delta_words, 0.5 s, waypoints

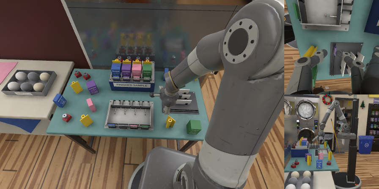R 141 730 411, 0 99 10, 5 -10 99, 25, tips 0 -26 176, 30 125 157, 0 23 178, -30 124 157. Base. Head 15 56. Camera 1704, 0 83 56, 100 0 0

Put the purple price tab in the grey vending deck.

R right 29 down 33 away 25 tipaway 0t500500500i500499501m500500499r500500500 B500500500
